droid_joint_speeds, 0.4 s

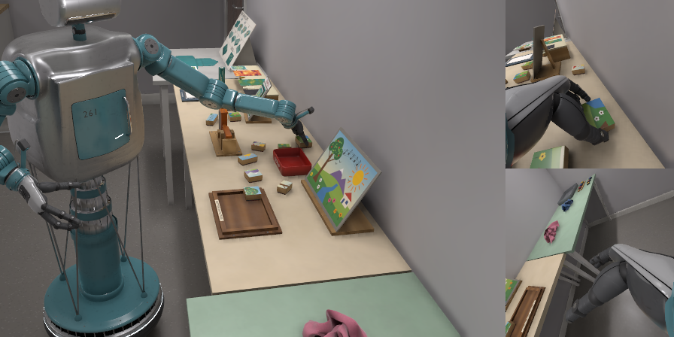R joints -21 25 28 142 55 -63 80, 385 -275 156, 44 82 -37, 71 -56 -41, 96, tips 15 -12 123, 21 106 124, 4 106 125. L joints 37 45 -9 56 -3 -89 137, 446 703 31, 32 40 -86, 79 -62 0, 48, tips 15 -4 125, 15 -89 126, 6 -44 74. Torso joints 297. Base. Camera 1398 -843 842, -54 70 -47, 78 63 3

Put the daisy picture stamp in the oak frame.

[0.00, 0.00, 0.00, 0.00, 0.00, 0.00, 0.00, 0.00, 0.000, 0.000, 0.000, 0.000, 0.000, 0.000, 0.000, 0.000, 0.000, 0.01, -0.01, -0.01, -0.03, -0.01, 0.02, 0.00, 0.73, 0.004, -0.042, -0.002, 0.003, 0.039, -0.002, 0.000, 0.000, -0.013, 0.000, 0.000, 0.000, 0.000]
